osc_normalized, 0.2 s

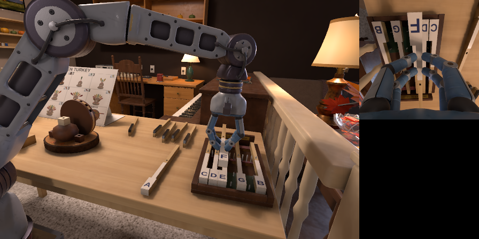R 605 -543 109, 0 1 -100, -5 100 1, 7, tips 18 -11 146, 18 12 146, -18 13 146, -18 -11 147. Camera 77 -564 344, 91 26 -31, 29 -96 3

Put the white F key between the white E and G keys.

[0.014, -0.105, -0.075, 0.009, 0.004, 0.014, 1.00, 0.000, 0.000, 0.000, 0.000, 0.000, 0.000, 0.000, 0.000, 0.000, 0.000, 0.000, 0.000]
